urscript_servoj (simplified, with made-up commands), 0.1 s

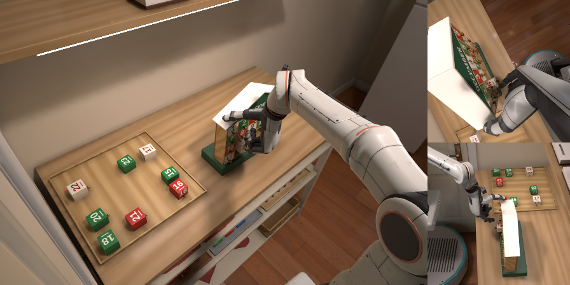R joints 23 -5 110 -11 67 102, 585 -155 215, 74 32 -59, -42 -46 -78, 75, tips 21 0 177, 21 132 178, 9 62 105, -14 57 94, -30 55 84. Torso joints 448. Base. Camera 89 345 852, 55 -44 -71, -58 -81 6
servoj([0.3946, -0.0949, 1.9155, -0.1910, 1.1758, 1.7773])
rq_move(114)
set_thumb([0.021, 0.000, 0.177])
set_index([0.021, 0.132, 0.178])
set_middle([0.009, 0.062, 0.105])
set_ring([-0.014, 0.057, 0.094])
set_little([-0.030, 0.055, 0.084])
set_torso([0.448])
set_base([0.000, 0.000, 0.0000])

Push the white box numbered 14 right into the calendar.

servoj([0.4050, -0.0792, 1.9462, -0.1625, 1.0952, 1.7869])
set_thumb([0.021, 0.001, 0.177])
set_little([-0.030, 0.056, 0.084])
